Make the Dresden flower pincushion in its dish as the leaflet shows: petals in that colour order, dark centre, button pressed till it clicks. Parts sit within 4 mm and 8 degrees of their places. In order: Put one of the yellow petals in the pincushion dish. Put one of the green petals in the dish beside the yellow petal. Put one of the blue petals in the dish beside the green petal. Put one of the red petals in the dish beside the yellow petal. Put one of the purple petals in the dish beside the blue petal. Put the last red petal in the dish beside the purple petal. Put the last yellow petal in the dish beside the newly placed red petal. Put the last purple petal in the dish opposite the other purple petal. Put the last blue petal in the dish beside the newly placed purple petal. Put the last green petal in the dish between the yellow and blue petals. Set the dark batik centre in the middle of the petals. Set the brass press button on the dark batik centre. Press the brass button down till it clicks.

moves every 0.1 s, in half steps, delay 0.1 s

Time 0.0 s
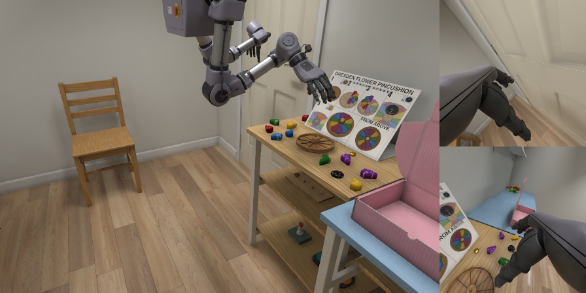C527 R593578507536593504537490408096t515488623i526605624m505606625r484606622l460602603e496576515 L560578710515598513504512401096t515512623i526395624m505394625r484394622l460398603e492567636

hold
B496497500
B487489500
B475477500
B464468500
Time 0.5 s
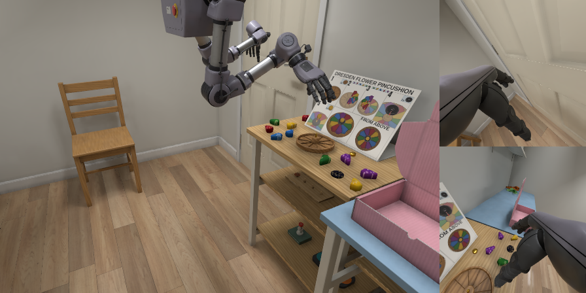C527 R591578504536593504537490408096t515488623i526605624m505606625r484606622l460602603e495576513 L558577707515598513504512401096t515512623i526395624m505394625r484394622l460398603e491566634

B458463500
B457463499
B464469499
B474478500
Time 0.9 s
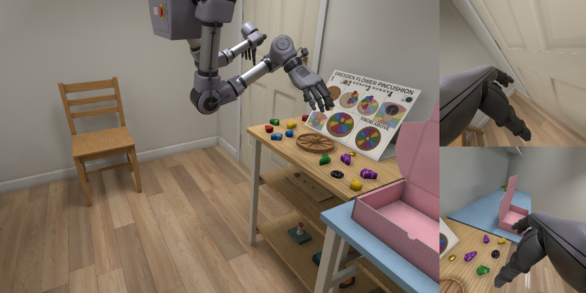C527 R582578483535593504537490408096t515488623i526605624m505606625r484606622l460602603e487576494 L549578685515598512503512401096t515512623i526395624m505394625r484394622l460398603e483567614

B487489500
B497496497
B501498489
B499495479
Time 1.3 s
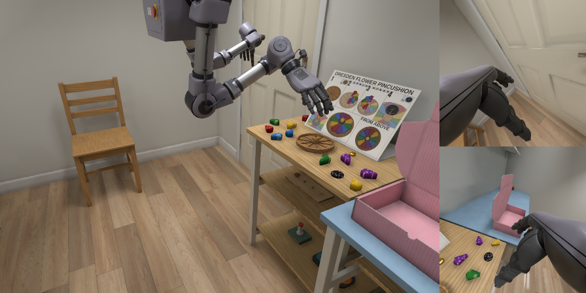C527 R579578476536593504537490408096t515488623i526605624m505606625r484606622l460602603e483576485 L548578679515598513503512401096t515512623i526395624m505394625r484394622l460398603e479567605

B496491468
B495487459
B494484450
B493481443
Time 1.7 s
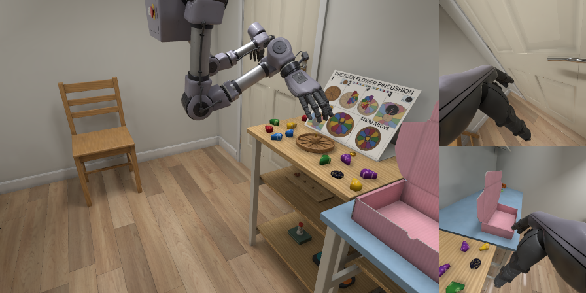C527 R574578461536593500528490405096t515488623i526605624m505606625r484606622l460602603e480576480 L562578666516598511493512401096t515512623i526395624m505394625r484394622l460398603e486566600

B491479435
B490477429
B490476423
B489475418
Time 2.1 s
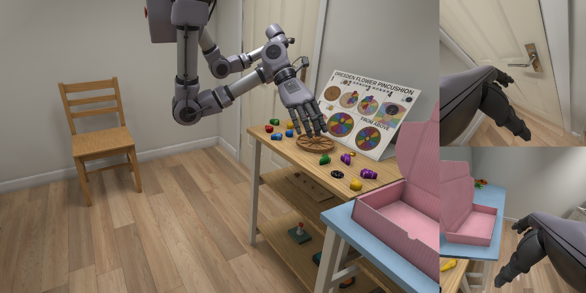C527 R561578432535593494510490401096t515488623i526605624m505606625r484606622l460602603e472576469 L587578636517598508475512404096t515512623i526395624m505394625r484394622l460398603e500566586

B489474415
B488473414
B488474415
B488474414
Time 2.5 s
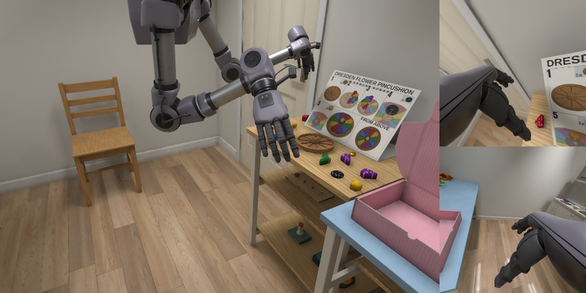C527 R536578400533593486486490401096t515488623i526605624m505606625r484606622l460602603e459576457 L610578592519598504453512412096t515512623i526395624m505394625r484394622l460398603e513566564

B489474414
B490475419
B490476424
B490477426
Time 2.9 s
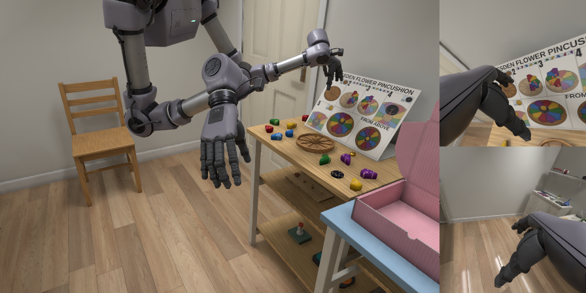C527 R505578375529593478463490408096t515488623i526605624m505606625r484606622l460602603e443576448 L622578544519598499434512426096t515512623i526395624m505394625r484394622l460398603e521566540

B491479432
B492482440
B494484449
B495486457
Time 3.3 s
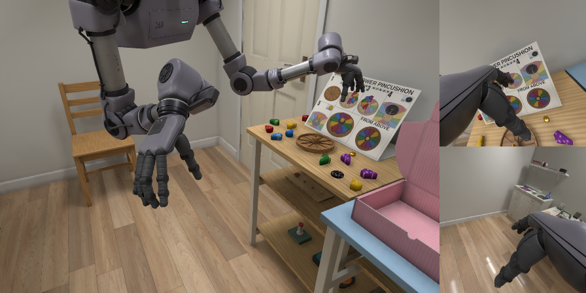C527 R476578361524593473446490416096t515488623i526605624m505606625r484606622l460602603e428576445 L623578505519598496421512440096t515512623i526395624m505394625r484394622l460398603e523566519

B496489466
B497492475
B498495485
hold
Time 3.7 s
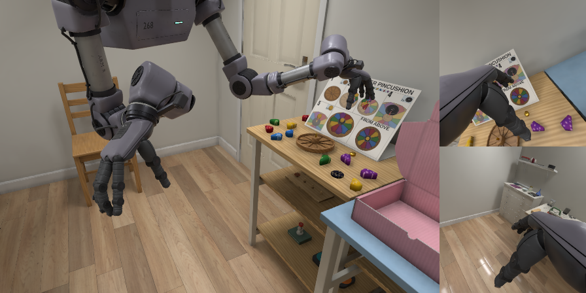C527 R461578356521593471439490421096t515488623i526605624m505606625r484606622l460602603e420576444 L620578486518598494416512447096t515512623i526395624m505394625r484394622l460398603e522566507

hold
hold
hold
hold
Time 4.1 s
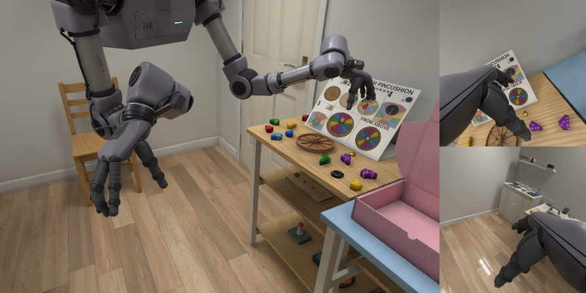C527 R460578356521593471439490422096t515488623i526605624m505606625r484606622l460602603e420576443 L620578485518598494416512448096t515512623i526395624m505394625r484394622l460398603e522566507

E502500
E515500
E536500
E564499
E592499
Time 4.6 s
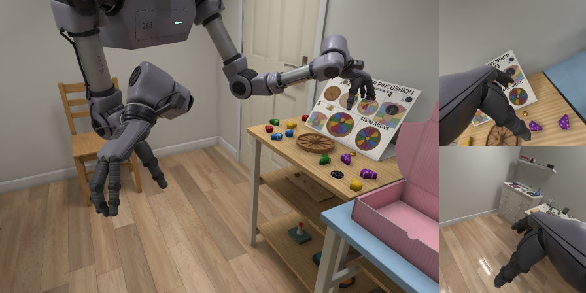C527 R460578356521593471439490422096t515488623i526605624m505606625r484606622l460602603e420576443 L620578485518598494416512448096t515512623i526395624m505394625r484394622l460398603e522567507

E619498
E642498
E660498
E672498
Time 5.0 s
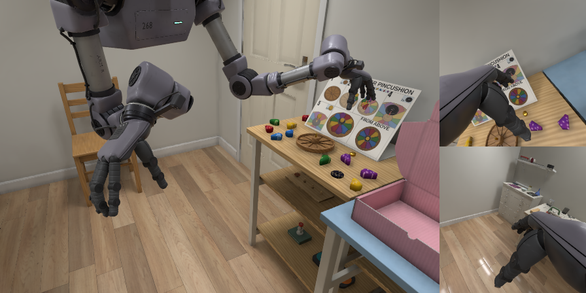C527 R460578356521593471439490422096t515488623i526605624m505606625r484606622l460602603e420576443 L620578485518598494416512448096t515512623i526395624m505394625r484394622l460398603e522567507

E679498
E681498
E677498
E666498
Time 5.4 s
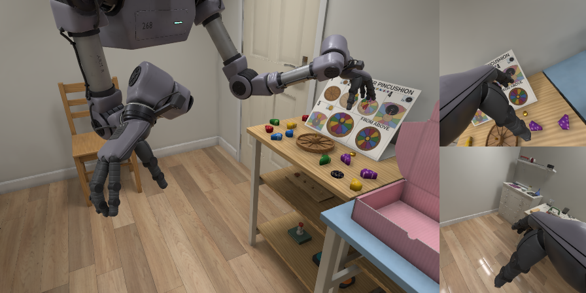C527 R460578356521593471439490422096t515488623i526605624m505606625r484606622l460602603e420576443 L620578485518598494416512448096t515512623i526395624m505394625r484394622l460398603e522567507

E649498
E627498
E601499
E572499
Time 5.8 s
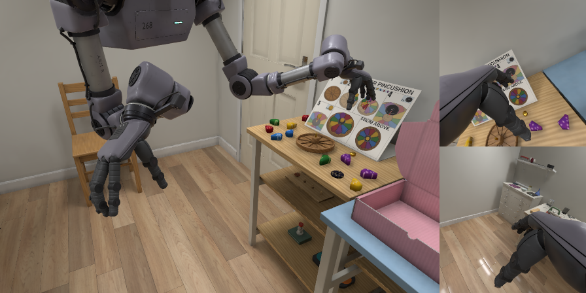C527 R460578356521593471439490422096t515488623i526605624m505606625r484606622l460602603e420576443 L620578485518598494416512448096t515512623i526395624m505394625r484394622l460398603e522567507

E542500
hold
hold
hold
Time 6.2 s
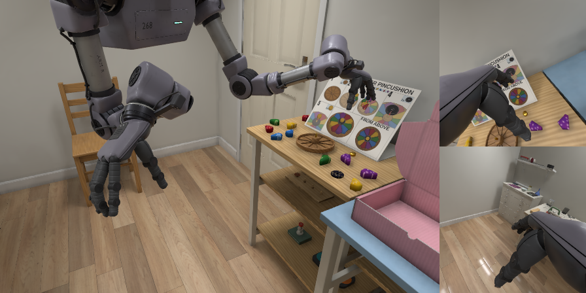C527 R460578356521593471439490422096t515488623i526605624m505606625r484606622l460602603e420576443 L620578485518598494416512448096t515512623i526395624m505394625r484394622l460398603e522567507

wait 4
Lm500508500r500502500
Lm500530494r502525500l502510504
Lm500552474r505555484l508539504
Li500501500m500550454r504558458l512560482
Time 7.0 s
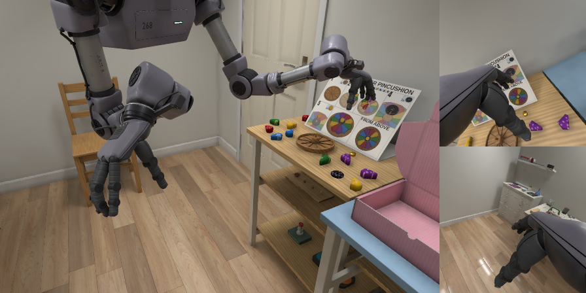C527 R460578356521593471439490422096t515488623i526605624m505606625r484606622l460602603e420576443 L620578485518598494416512448096t515512623i526395624m505407624r485402622l461401605e522567507

Lm500528458r502535447l509549455
Lm500508477r500509466l504521458
Lm500501493r500501486
Lm500500498r500500496l500501494
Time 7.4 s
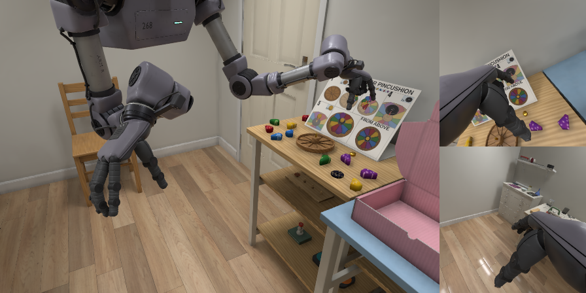C527 R460578356521593471439490422096t515488623i526605624m505606625r484606622l460602603e420576443 L620578485518598494416512448071t515512623i526396625m505456576r489459570l473463568e522567507

L499504497t500498500i499506501l500500496
L498516487500506500500t500495501i499510501r500500499
L494530477498512499500t500492501i499511501
L491540470498524499500t500491501i499510500
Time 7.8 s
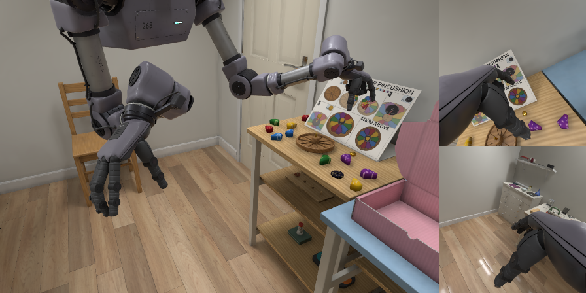C527 R460578356521593471439490422096t515488623i526605624m505606625r484606622l460602603e420576443 L620579484518598493415512449065t515510623i525402625m505456574r489460567l473463560e521567506

L492544469496534498500t500490500i499510500
L493546467494540499500t500489500i499510500
L493546467494542499500t500489500i499510500
L493544467494540499500t500489500i500505500
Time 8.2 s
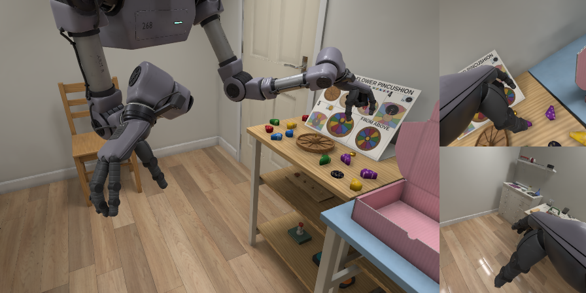C527 R460578356521593471439490422096t515488623i526605624m505606625r484606622l460602603e420576443 L618588477516598487406512468046t515497624i524415626m505456574r489460566l473462560e516569508

L493546467494540499500t500490500i500505500
L493546467491540500500t500487499i499514498m500500499r500500498l500500499
L493544467491540500500t500502500i500501500m500501500r500501500l500500499
L494544468493540501500t500502500i500498500l500501500
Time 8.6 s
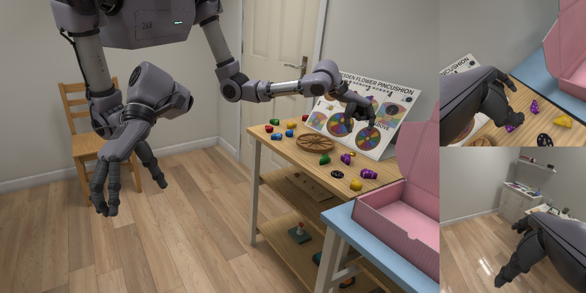C527 R460578356521593471439490422096t515488623i526605624m505606625r484606622l460602603e420576443 L617597470512597479401511495027t515483624i523426625m505456574r489460566l473462559e514571512

L494544468492540503500t500495500i500502500l500500501
L494542468490540502500t500499500i500499500r500499500
L494544468490540502500m500499500
L493546467492538503500
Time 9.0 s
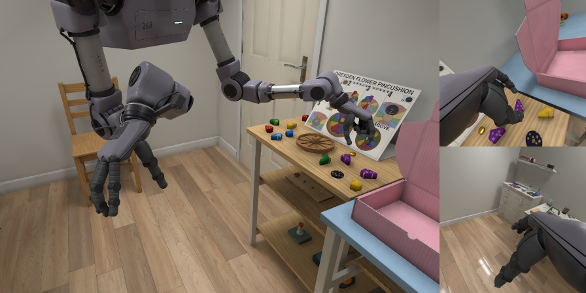C527 R460578356521593471439490422096t515488623i526605624m505606625r484606622l460602603e420576443 L615606463504596471403511523024t515481624i523427625m505457574r489460566l473463560e515571515

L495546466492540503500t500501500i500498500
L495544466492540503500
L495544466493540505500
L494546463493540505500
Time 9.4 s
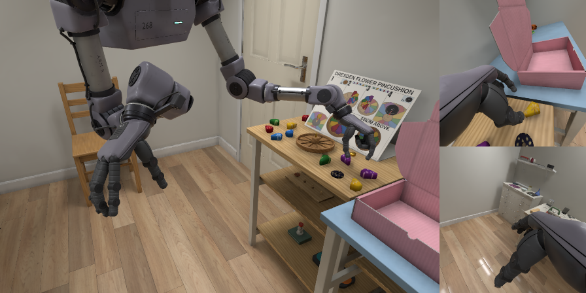C527 R460578356521593471439490422096t515488623i526605624m505606625r484606622l460602603e420576443 L613616456493594467413511548029t515484624i523423625m505456574r489460566l473462560e521568515

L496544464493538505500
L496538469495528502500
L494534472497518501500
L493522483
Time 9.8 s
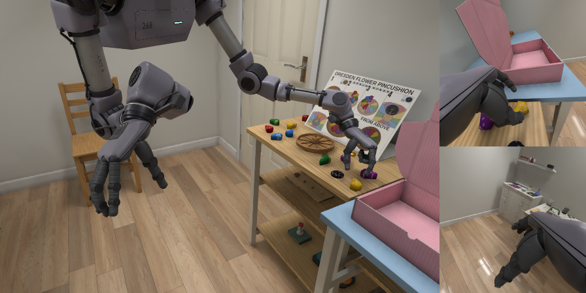C527 R460578356521593471439490422096t515488623i526605624m505606625r484606622l460602603e420576444 L612624449482592465427511568029t515484624i523423625m505456574r489460566l473462560e530562509

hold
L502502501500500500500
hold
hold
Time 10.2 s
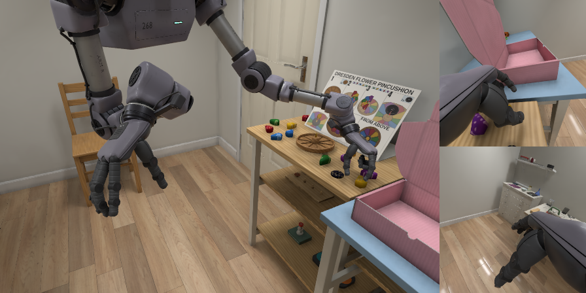C527 R460578356521593471439490422096t515488623i526605624m505606625r484606622l460602603e420576444 L611627446480592466430511570029t515484624i523423625m505456574r489460566l473462560e532560507

hold
L499484502499500497500
L499470502499498493500
L500472504498498483500
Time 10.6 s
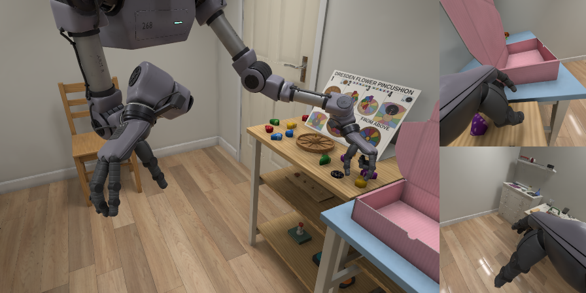C527 R460578356521593471439490422096t515488623i526605624m505606625r484606622l460602603e420576443 L611626446481592465430512570029t515484624i523423625m505456574r489460566l473462560e532561507

L501484503497496471500
L502492505499496463500
L503496506504496462500
L506500505510496464500
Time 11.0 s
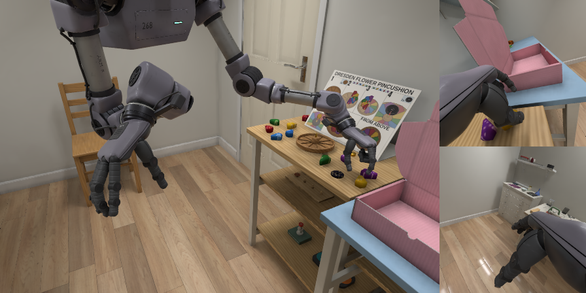C527 R460578356521593471439490422096t515488623i526605624m505606625r484606622l460602603e420576443 L612622447498593464431525568029t515484624i523423625m505456574r489460566l473462560e524566512

L507504504516496465500
L505508503521494468500
L504510502525494470500
L504510500529496475500
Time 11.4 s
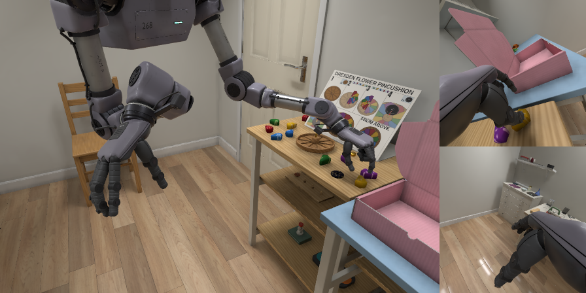C527 R460578356521593471439490422096t515488623i526605624m505606625r484606622l460602603e420576443 L614623449522594474437534569029t515484624i523423625m505456574r489460566l473462560e517570510

L505512498532496478500
L507514499532496483500
L505514498529496488500
L506508501519496494500
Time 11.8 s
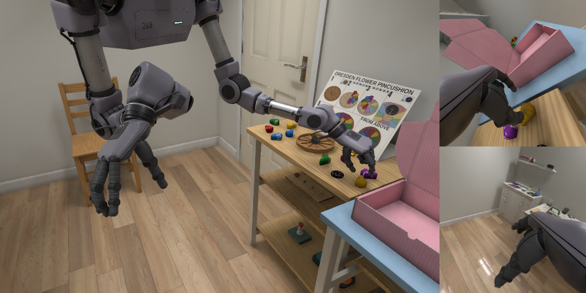C527 R460578356521593471439490422096t515488623i526605624m505606625r484606622l460602603e420576443 L616625449537593494440529574029t515484624i523423625m505456574r489460566l473462560e513570504

hold
hold
hold
hold
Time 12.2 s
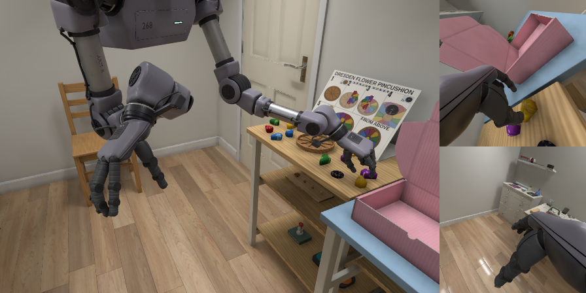C527 R460578356521593471439490422096t515488623i526605624m505606625r484606622l460602603e420576443 L617626450540592502439524576029t515484624i523423625m505456574r489460566l473462560e513569501

L497516501
L497532501t500498500i500501500
L497542501t500495500i500504500
L500538500t500491500i499508500
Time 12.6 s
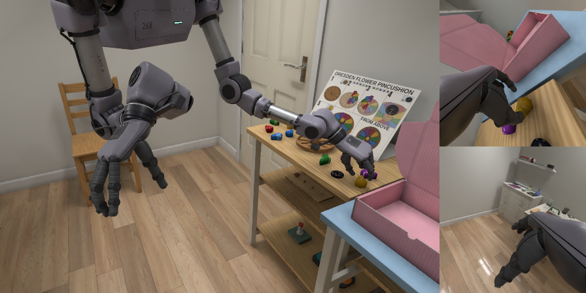C527 R460578356521593471439490422096t515488623i526605624m505606625r484606622l460602603e420576443 L616630450540592502439524576028t515483624i523424625m505456574r489460566l473462560e513569500

L500524500t500490500i499510500
Lt500499500i500501500
Lt500496499i499505499m500500499r500500499l500500498
Lt500493498i499507498m500500497r500500497
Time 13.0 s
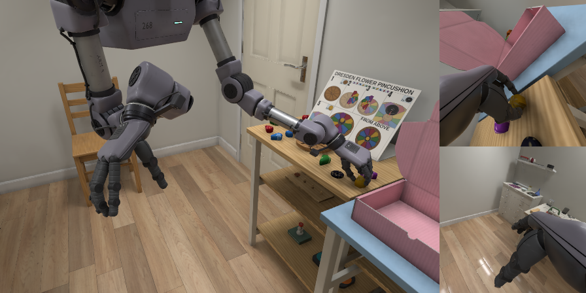C527 R460578356521593471439490422096t515488623i526605624m505606625r484606622l460602603e420576443 L616635450540592502439524575017t515476624i522431625m505456574r489460566l473462560e515568499

Lt500496499i499504499l500500497
Lm500500497r500500497
Lt501497500m500500497r500500497l500500498
Lt501496500i500504500m500500497l500500498
Lm500500497r500499498
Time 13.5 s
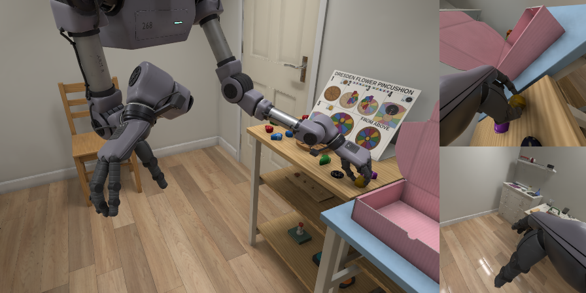C527 R460578356521593471439490422096t515488623i526605624m505606625r484606622l460602603e420576443 L616635450540592502439524575015t515474624i522433625m505456570r489460562l473462556e515568499

Lt501495499i500505499m500500497r500499498l500499498
Lt501493499i499506499
L500498500r500499498
L499494502i499507499m500500499l500499499
